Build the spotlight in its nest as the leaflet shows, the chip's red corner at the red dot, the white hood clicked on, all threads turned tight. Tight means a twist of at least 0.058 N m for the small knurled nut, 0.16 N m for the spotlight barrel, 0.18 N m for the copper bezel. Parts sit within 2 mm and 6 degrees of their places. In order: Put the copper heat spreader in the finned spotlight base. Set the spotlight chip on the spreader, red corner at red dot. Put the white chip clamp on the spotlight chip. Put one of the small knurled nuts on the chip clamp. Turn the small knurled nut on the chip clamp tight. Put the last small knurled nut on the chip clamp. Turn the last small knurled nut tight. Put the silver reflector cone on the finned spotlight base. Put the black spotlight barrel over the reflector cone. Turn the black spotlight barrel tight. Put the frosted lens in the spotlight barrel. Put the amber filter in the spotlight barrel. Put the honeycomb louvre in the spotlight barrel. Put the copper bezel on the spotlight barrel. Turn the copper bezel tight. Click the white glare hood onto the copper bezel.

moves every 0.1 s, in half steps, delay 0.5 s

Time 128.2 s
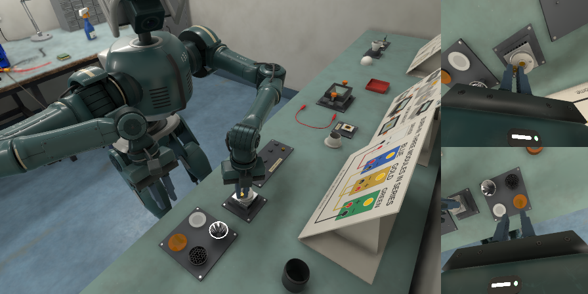C541 R464630347525594476428501430024e381581331 L511653369500600500599500510010e537597440

L500500500500536500500
L500500500500528500500
hold
hold
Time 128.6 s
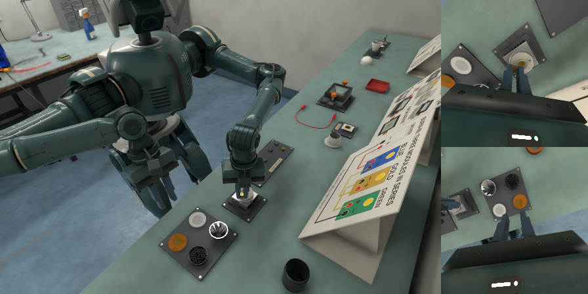C541 R464630347525594476428501430024e381581331 L511653369500600500600500506010e537597440

L500500500500454500510
L500500500500408500506
L500500500500392500500
L500502500500390500500
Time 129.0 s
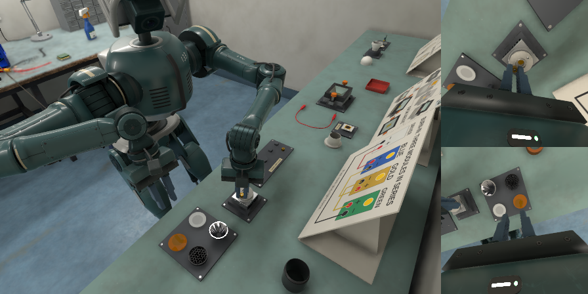C541 R464630347525594476428501430024e381581331 L511653369500600500599500487010e537597440

L500502500500390500500
L500502502500392500500
L500502502500392500500e500510500
L498502500500398500500
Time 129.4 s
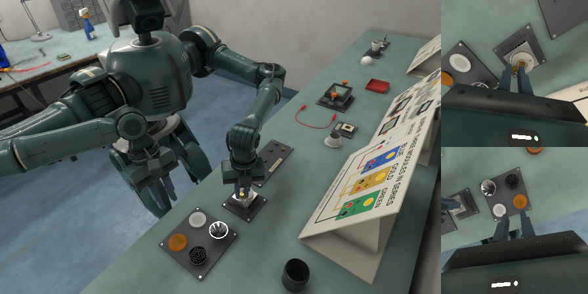C541 R464630347525594476428501430024e381581331 L511653369500600500598500520016e537597440

L498502500500436500484
L496502500500478500500
hold
hold
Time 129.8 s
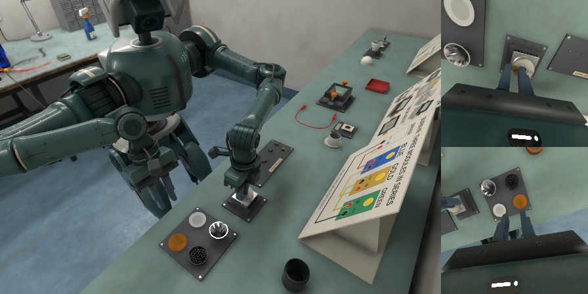C541 R464630347525594476428501430024e381581331 L511653369500600499551500586016e537597440

hold
hold
L498502498500524502500
L498502498500548502500
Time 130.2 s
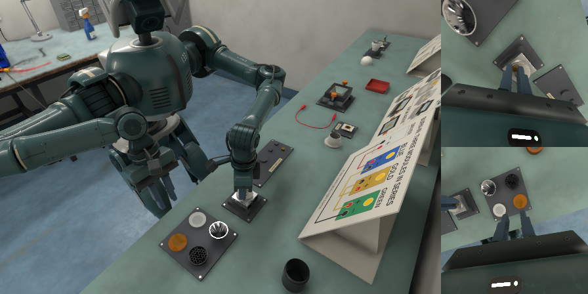C541 R464630347525594476428501430024e381581331 L511653369501600500504500600010e537598440

L498502498500556500500
L498502500498554500500
L498502500498536500500
hold
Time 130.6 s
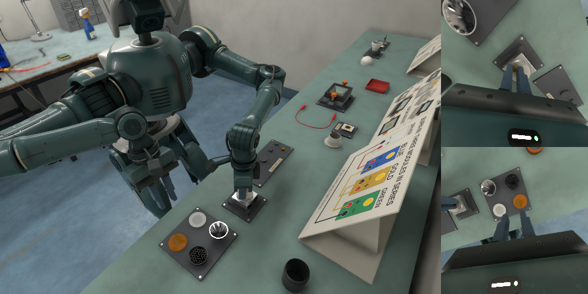C541 R464630347525594476428501430024e381581331 L511653369501600500504500600010e537598440

hold
L498502500500524502500
L498502500500540502500
L498502500500530500500
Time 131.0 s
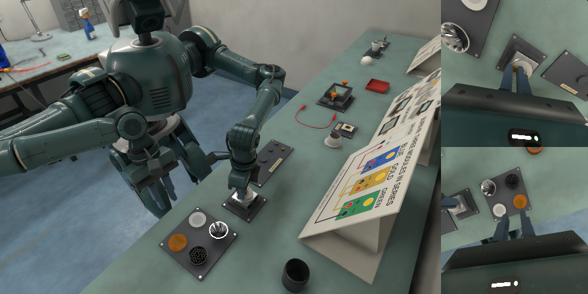C541 R464630347525594476428501430024e381581331 L511653369500600500539500592010e537598440

hold
hold
L498502500500524500500
L498502500500542500500
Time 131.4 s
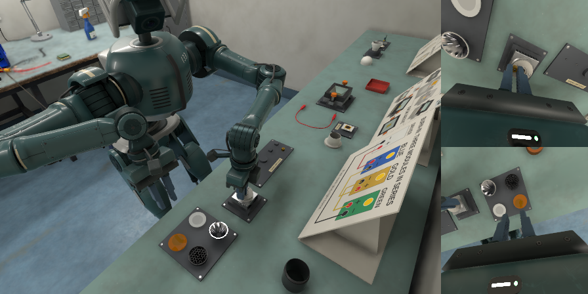C541 R464630347525594476428501430024e381581331 L511653369500600499550501587010e537598440

L498502500500532500500
hold
hold
L498502500502524502500
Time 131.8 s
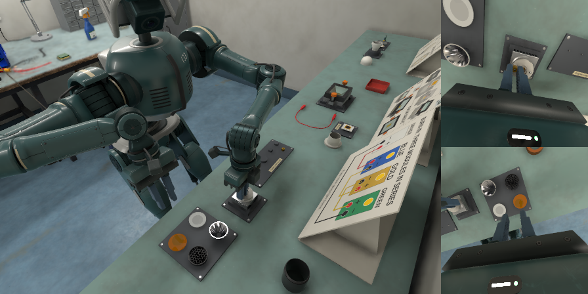C541 R464630347525594476428501430024e381581331 L511653369500600499560501580010e537598440

L498502500502542502500
L498502500500530500500
L500502500500512500500
hold
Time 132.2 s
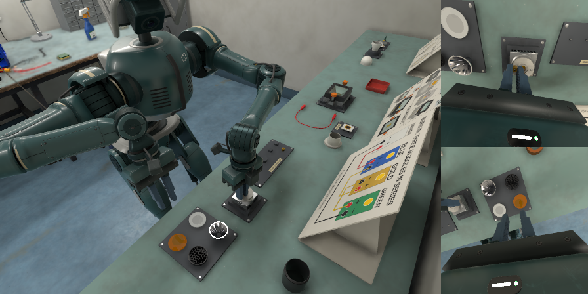C541 R464630347525594476428501430024e381581331 L511653369500600499574500567010e537597440

hold
L500502500500524502500
L500502500500540502500
L500502500500530500500
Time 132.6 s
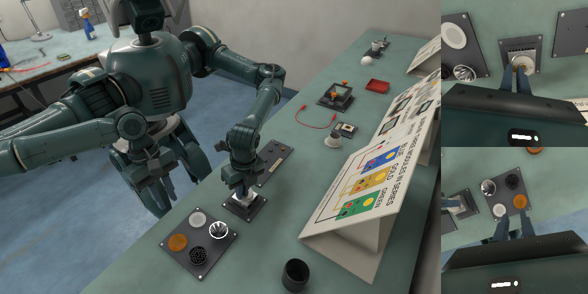C541 R464630347525594476428501430024e381581331 L511653369500600500585500552010e537597440

hold
hold
L500500500500504500510
L500500500500504500508
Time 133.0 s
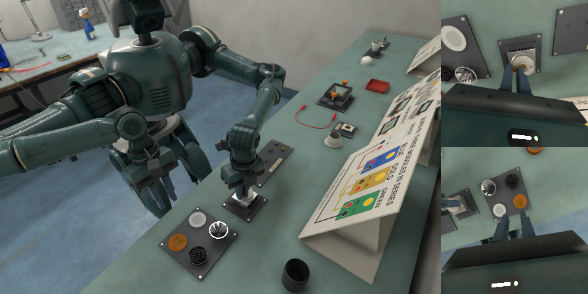C541 R464630347525594476428501430024e381581331 L511653369500600500589500545010e537597440

L500502500
L502502500500500500500
hold
hold
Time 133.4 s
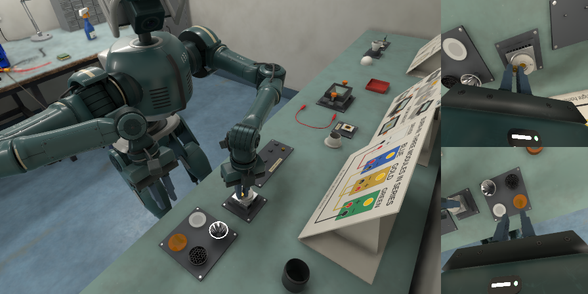C541 R464630347525594476428501430024e381581331 L511653369500600500594500534010e537597440

L500500500500460500500
L500498500500418500500
L500498500500404500500
L500496500500404500500
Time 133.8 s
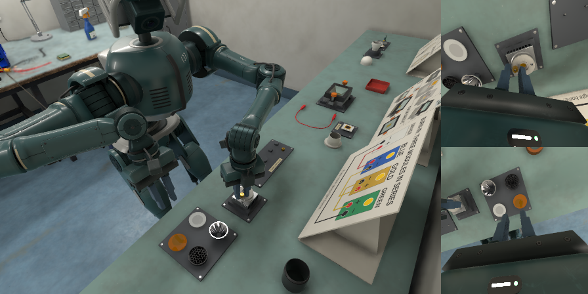C541 R464630347525594476428501430024e381581331 L511653369500600500594500533018e537597440

L500494500500404500500
L500494500500404500500
L500496500500404500500
L500496500500404498500e498510500
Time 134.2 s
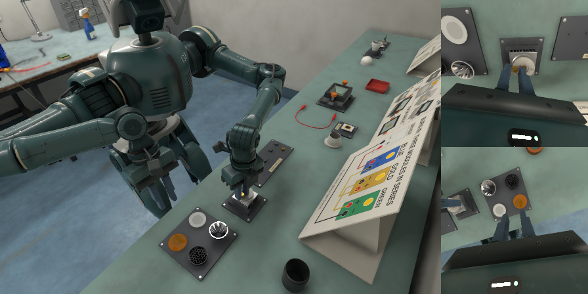C541 R464630347525594476428501430024e381581331 L511653369500600500574500567018e537597440

L500496500500404498500
L500498500500404500500
L500498500500404500500
L500496500500404500500
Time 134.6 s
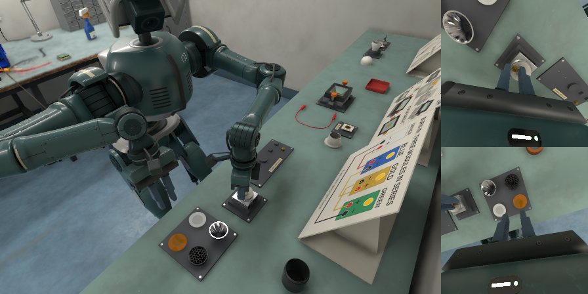C541 R464630347525594476428501430024e381581331 L511652369500600500511500599018e537597440

L500496500500404500500
L502494502500408500500
L505488509500434498500
L512480520500462498500
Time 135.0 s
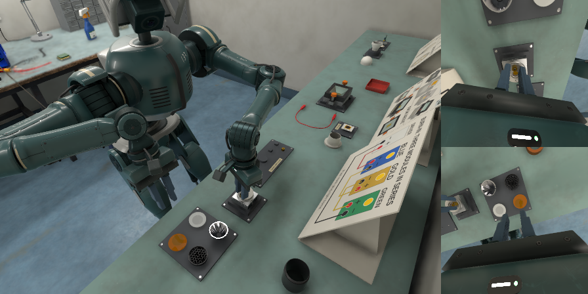C541 R464630347525594476428501430024e381581331 L511651369500600500442500581018e537598440

L525480545500470500500
L538488569500468500500
L546496584500466500500
L548500588502466500500
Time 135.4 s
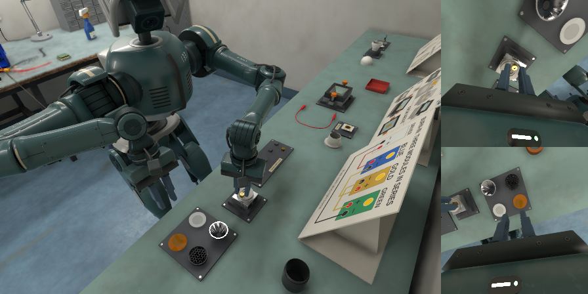C541 R464630347525594476428501430024e381581331 L511650369500600500403500525018e537599440

L547506590502466502500
L547510590502466502500
L549512591502464500500
L550514589500464500500
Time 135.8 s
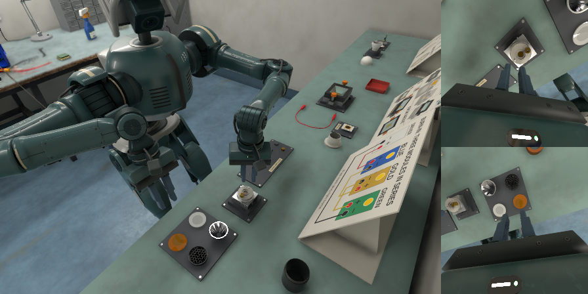C541 R464630347525594476429501430024e381581331 L517646381501600500400501501018e544598449

L548518588500466500500
L548520588502466500500
L546522586502466500500
L544526584502464500500
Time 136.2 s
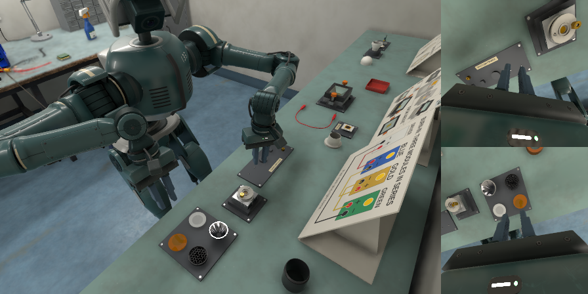C541 R464630347525594476429501430024e381581331 L528647400500600500403500474018e553599468

L539528573502464498500
L531528558500466498500
L519526539500472500500
L511524522502478500500
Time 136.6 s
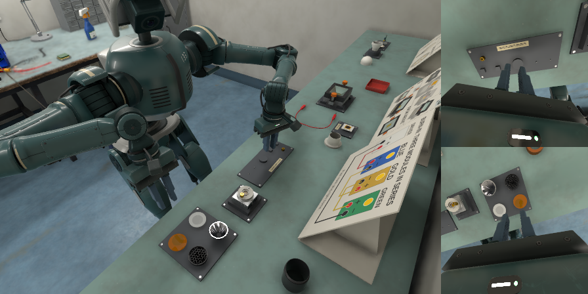C541 R464630347525594476429501430024e381581331 L539651420500600500414500449018e557601491

L505514507502488500500
L502504500500496500500
L500500500
hold
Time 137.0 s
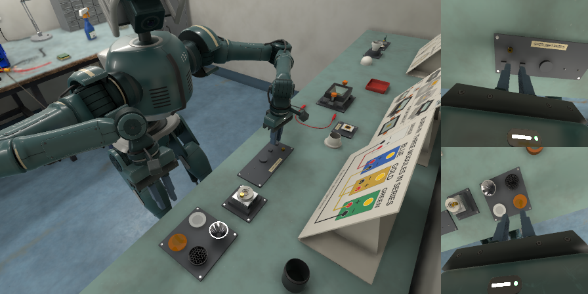C541 R464630347525594476429501430024e381581331 L547658435500600500430500428018e555603509

hold
hold
hold
L516504488
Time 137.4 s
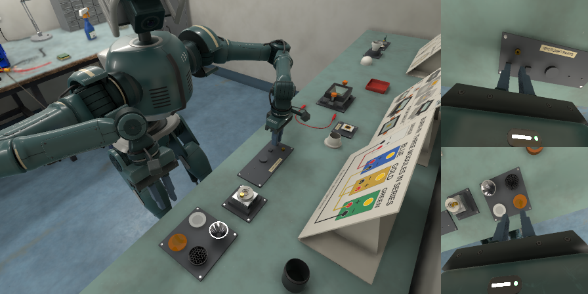C541 R464630347525594476428501430024e381581331 L548660436500600500436500423018e555604511

L529508475
L529512475
L523514481
L513516490
L504514497
L500508500
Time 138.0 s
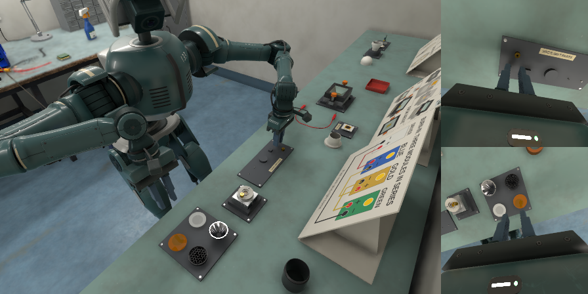C541 R464630347525594476428501430024e381581331 L550661434500600500436500423018e555604511

hold
hold
L498500500498500500489
hold
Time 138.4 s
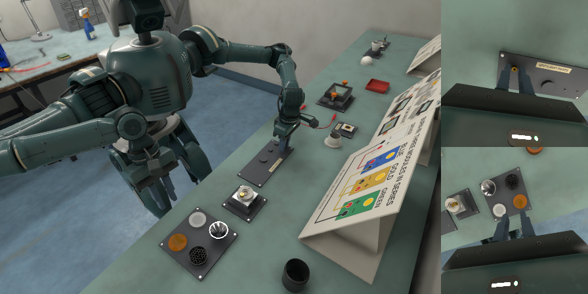C541 R464630347525594476428501430024e381581331 L554664431500600501436500423018e555605507

hold
hold
hold
hold
L500482500e502488496
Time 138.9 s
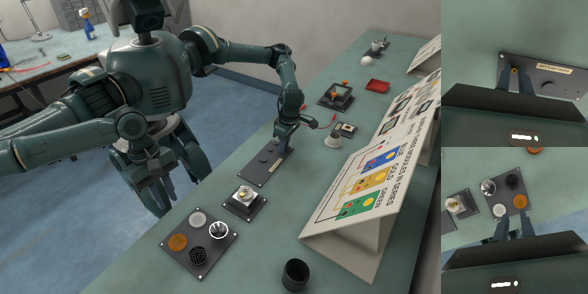C541 R464630347525594476428501430024e381581331 L554664431500600500436500423015e555606507

L499462496e505478495
L485448478500502500500
L467446456500504500500
L452454436502504500500
L441464424502506500500
L438472418500506500500
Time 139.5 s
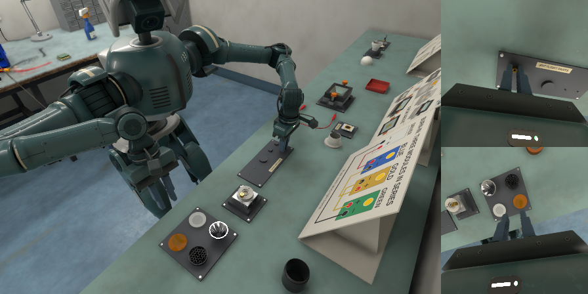C541 R464630347525594476428501430024e381581331 L554663431500600500436500423010e555605507

L436478416498506500500
L436484416500508500500
L436488416500508500500
L434492415498508500500
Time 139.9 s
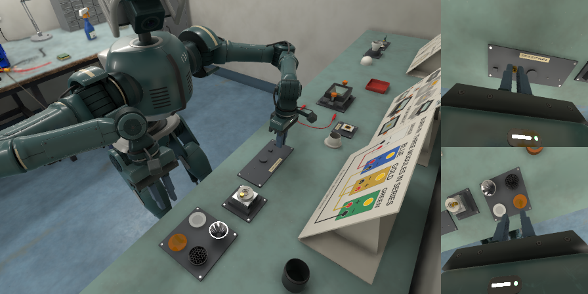C541 R464630347525594476428501430024e381581331 L547652422500600500434500424010e557601497

L436494416498506500500
L443500424500506500500
L452504436500506500500
L465510455498506500500
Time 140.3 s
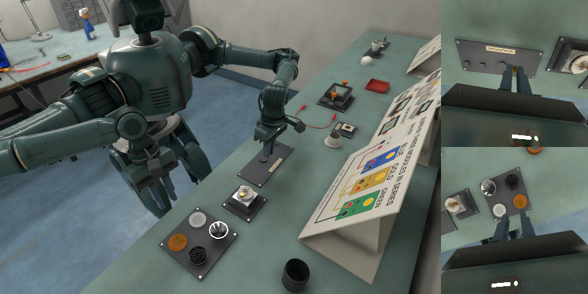C541 R464630347525594476428501430024e381581331 L533647404500600501431501428010e555600476

L479512473
L491508489
hold
L500500500
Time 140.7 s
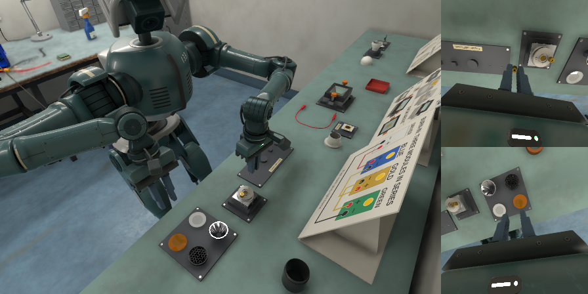C541 R464630347525594476428501430024e381581331 L519646386500600501427501432010e548599455

hold
hold
hold
hold
